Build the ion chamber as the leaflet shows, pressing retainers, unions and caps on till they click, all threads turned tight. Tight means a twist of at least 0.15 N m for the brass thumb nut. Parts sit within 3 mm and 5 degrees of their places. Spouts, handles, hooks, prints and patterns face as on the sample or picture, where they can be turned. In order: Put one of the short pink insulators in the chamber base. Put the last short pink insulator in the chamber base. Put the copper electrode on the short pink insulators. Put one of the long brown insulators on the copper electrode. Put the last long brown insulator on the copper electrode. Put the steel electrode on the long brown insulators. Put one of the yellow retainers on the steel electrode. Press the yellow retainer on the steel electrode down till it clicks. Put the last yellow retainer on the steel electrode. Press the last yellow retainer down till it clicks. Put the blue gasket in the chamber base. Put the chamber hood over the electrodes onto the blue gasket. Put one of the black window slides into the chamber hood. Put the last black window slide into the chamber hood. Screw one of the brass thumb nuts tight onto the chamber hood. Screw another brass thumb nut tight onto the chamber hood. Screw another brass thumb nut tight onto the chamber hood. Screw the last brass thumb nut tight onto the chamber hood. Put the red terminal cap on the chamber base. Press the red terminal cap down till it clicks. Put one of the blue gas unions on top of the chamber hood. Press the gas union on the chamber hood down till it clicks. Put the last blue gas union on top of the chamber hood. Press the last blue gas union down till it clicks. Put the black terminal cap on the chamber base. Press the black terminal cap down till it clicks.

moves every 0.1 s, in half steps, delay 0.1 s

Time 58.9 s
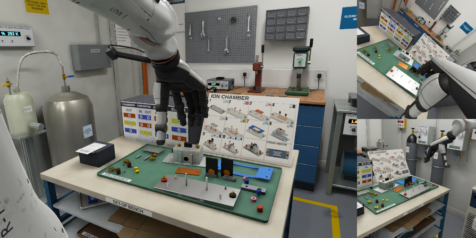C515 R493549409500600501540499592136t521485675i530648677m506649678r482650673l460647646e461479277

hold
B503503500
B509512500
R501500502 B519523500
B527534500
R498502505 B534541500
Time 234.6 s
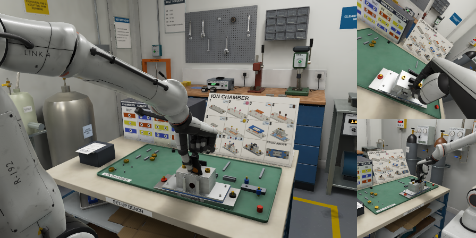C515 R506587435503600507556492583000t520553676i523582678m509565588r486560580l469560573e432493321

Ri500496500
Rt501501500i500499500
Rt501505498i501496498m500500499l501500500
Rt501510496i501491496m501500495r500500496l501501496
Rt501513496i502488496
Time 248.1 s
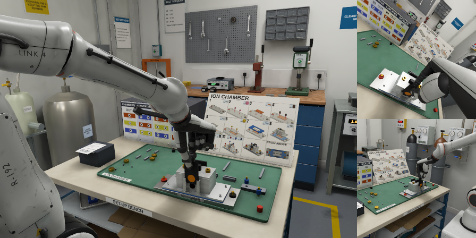C515 R505586435505600508551490586000t522554676i523576678m509564589r485561579l469559572e432493320

R501522497
R499516498t502509497i501492497
R500510500t501503499i501497499
R500506500t500499500i500501500
Rt500499500i500501500
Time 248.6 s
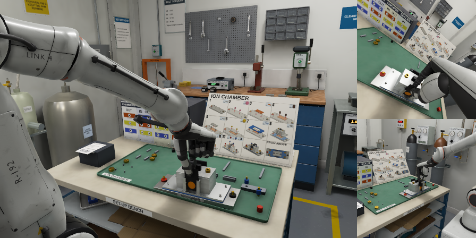C515 R505592435505600508551490586000t522554676i523576678m509564589r485561579l469559572e433492322

Rt500498500i499502500
Rt500498500i499502500
Rt500497500i499504500
Rm500500501r500500501l500500501
Rt501500500i499504500m500501505r500499502l500499502
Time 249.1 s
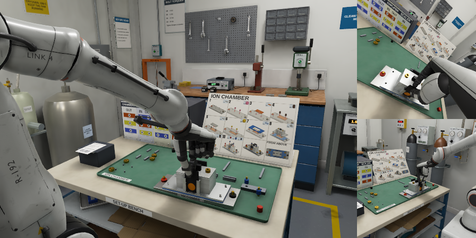C515 R505592435505600508551490586000t521550677i523579678m509564589r485561579l469559572e433492322

Rt500502500i500502500m500498509r501497509l500497508
R500494500t500496500i499506500m500495508r501498506l500498505
R500484500m500498508l501497505
R499470503t500496500m500500507r500498505l502498504
R497458508
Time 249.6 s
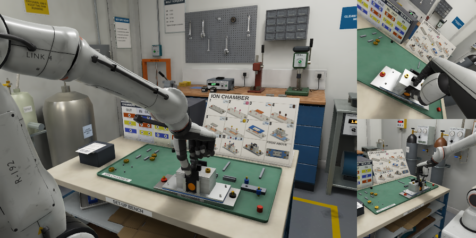C515 R505591435505600508551490585005t521547677i522585678m509560600r486558587l469556579e433493322

R495462509
R495472509r499500503l500501502
R496488506
Rr500501502l500501502
Rr500501501
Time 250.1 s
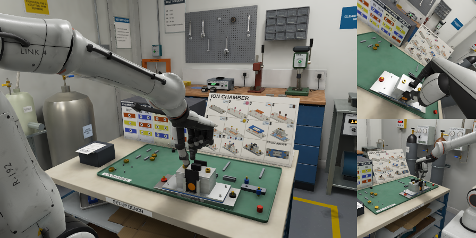C515 R504583437505600508551490585007t521546677i522587678m509562605r486556593l470555584e432493320

R500500500
Rm500500501
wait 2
Rt500498501i500504501
Rt500484503i499520503
Rt499462503i498539502
Rt500450499i499546498
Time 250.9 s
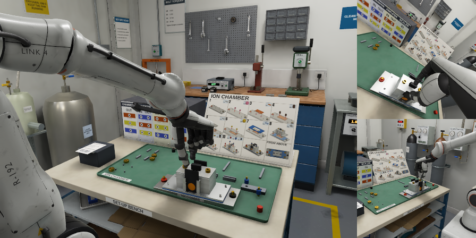C515 R504583437505600508551490586015t521541678i522594680m509562606r486557594l470556585e432493320

Rt501458496i501540495
Rt501474495
hold
hold
hold
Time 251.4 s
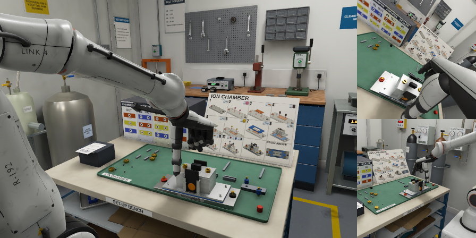C515 R504583437505600508551490586097t522485675i522647677m509562606r486557594l470556585e432493320

hold
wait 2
R498500505500502500500
R496498510t500508502i500497501
R490500517500504500500t500514501i500491501
R488504522500506500500t500516501i500488501
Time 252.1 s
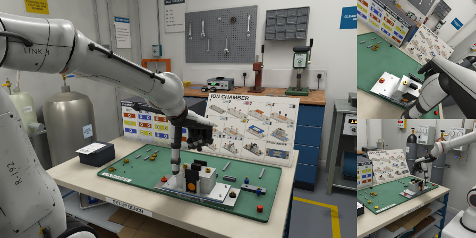C515 R503583439505600508552490585093t521488676i522645678m509562606r486557594l470556585e433493321

R484510530498506501500t500512500i500488500
R482512535498506501500t500511500i500489500
R480512536500508500500t500513500i500489500
R480512536501508502500t500512500i500489500
R480512536501508502500t500511500i500489500
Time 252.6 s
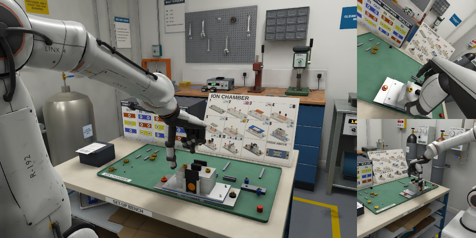C515 R498586448505600507558492581061t522511677i522624678m509562606r486557594l470556585e438492325

R480512536500508500500t500509497i499489496
R480514534500506500500t500509491i500489490
R480514534500506500500t500510484i501488481
R482512535501508502500i502489483
R480512536501508502500t501503491i502490489
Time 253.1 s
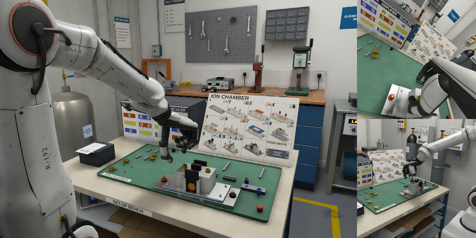C515 R493589458505600506563493577033t522528664i522603663m509562606r486557594l470556585e442491334

R480512536501508502500t502507493i502491497
R481514534498506501500t502511494i500497499
R481514534498506501500t499500500
R480512534500508500500t499499500i500498499m500500498r500500498l501500499
R481512534501508502500t500498499i500498500m499500500r500500499l501500500
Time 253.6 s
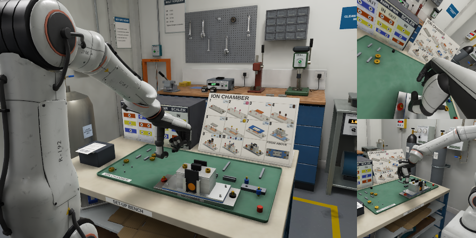C515 R488593468504600504569494572022t523535657i524595656m509562606r486557594l470556585e445491344

R482512535501506502500t501502498r500500501
R482514535500506500500t501504499m500500501r500500501l500500501
R480512534500508500500t501504499i500499500
R480512534501508502500t501505499i501496499m500500497r500500497l500500498
R480512536501508502500t501500500i500500501m500501500r500500499l501500500
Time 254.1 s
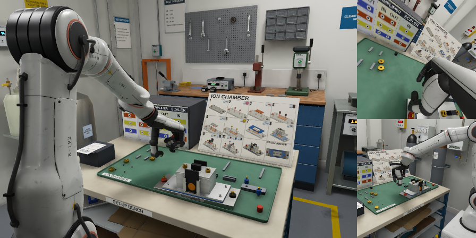C515 R482597478503600503574495567018t524538655i524593656m509561605r486557594l470555585e446493355

R481512534501508502500t500502499i500498499m500501500l500500499
R481512534500506500500t500501500i500501500m500500502r500500502l500500501
R481512534500506500500r500500501
R482512535501508502500m500500501
R483512533501508502500
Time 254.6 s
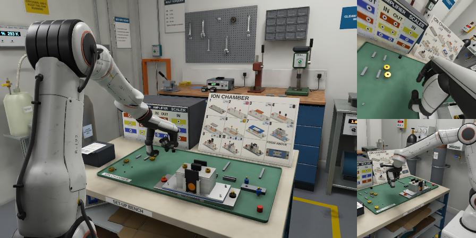C515 R477601488502600503579497562016t524540654i525593656m509562605r486557594l470555584e445497366

R481512534500508500500
R480512534500506500500
R481512534501506502500
R483512533501508502500
R481512534501508502500
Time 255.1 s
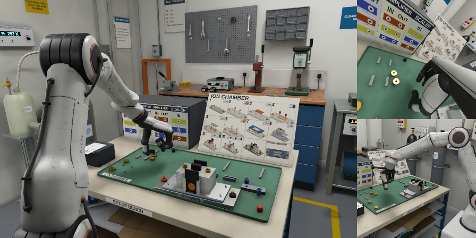C515 R472605498501600502583498556016t524540654i525593656m509562606r486557594l470555585e444502377

R481514534501506502500
R483514533501506502500
R485512528500506500500
R487510521500504500500
R492508512
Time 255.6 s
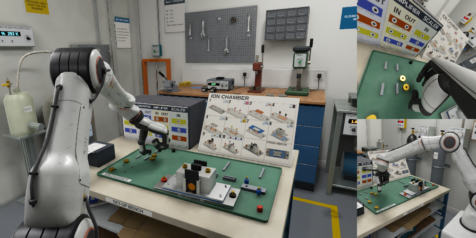C515 R467609507501600501586499550016t524540654i525593656m509562606r486557594l470555585e442508388

R497504508501502502500
R499502503
hold
R501498497502500499500
hold
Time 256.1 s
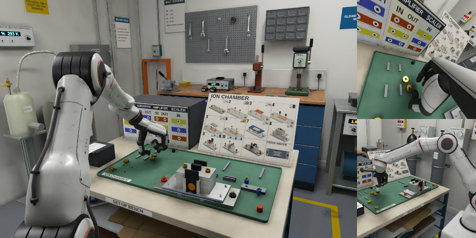C515 R466610509500600501587500549016t524540654i525593656m509562606r486557594l470555585e442510390

hold
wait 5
R497504499
R493514503
R490524506
R490530506500500500500
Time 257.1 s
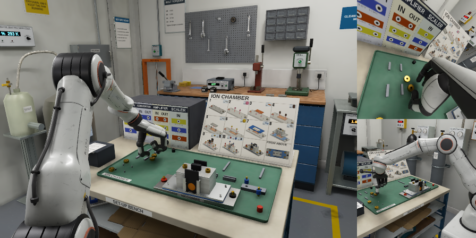C515 R465612509500600501587499549016t524540654i525593656m509562606r486557594l470555585e441511391

R493528503
R498520501
R501510497
R503506497
R501502497500500500500
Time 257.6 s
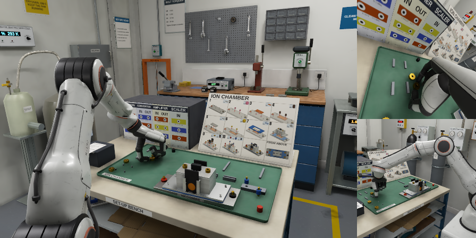C515 R463618510500600501587499549016t524540654i525593656m509562606r486557594l470555585e441513394

hold
hold
Rt500503500i500498500
Rt500505500i500496500
Ri500496500
Ri500496500
